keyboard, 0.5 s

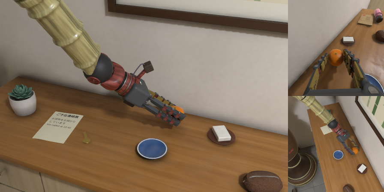R 92 523 758, 77 61 16, 20 0 -98, 57. Camera 583, 0 52 85, 100 0 0

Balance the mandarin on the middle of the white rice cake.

> d66 r23 s51 x4
